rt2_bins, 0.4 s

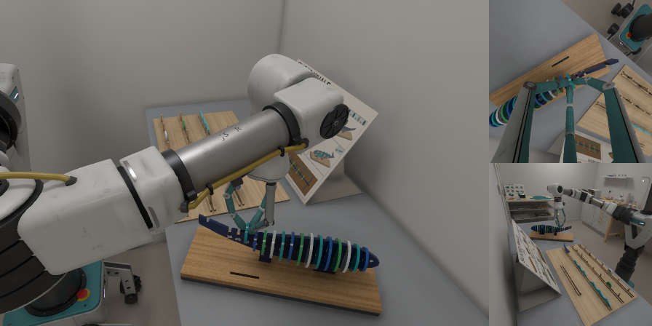R 553 -396 976, -8 5 -100, -5 100 5, 5, tips 0 -8 199, 11 6 201, -6 2 199. Base. Camera 386 -779 1429, 29 76 -59, 95 -32 5

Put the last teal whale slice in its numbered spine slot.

0 128 128 130 128 128 128 230 128 123 128 132 130 128 122 132 128 128 128 128
